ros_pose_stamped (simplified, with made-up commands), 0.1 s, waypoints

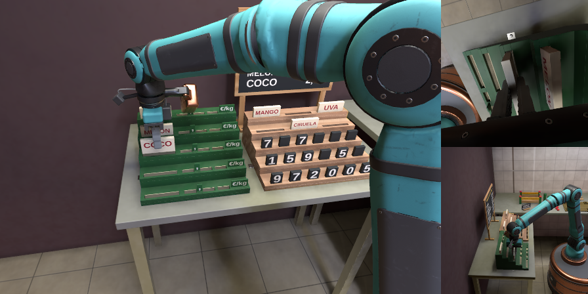R 429 610 83, 0 0 -100, 91 42 0, 10. Camera -169 280 526, 80 20 -57, 25 -97 2
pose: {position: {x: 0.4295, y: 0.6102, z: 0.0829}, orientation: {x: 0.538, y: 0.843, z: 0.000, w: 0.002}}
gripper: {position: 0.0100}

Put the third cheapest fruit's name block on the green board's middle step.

pose: {position: {x: 0.4298, y: 0.6101, z: 0.0793}, orientation: {x: 0.534, y: 0.845, z: -0.003, w: 0.001}}
gripper: {position: 0.0000}
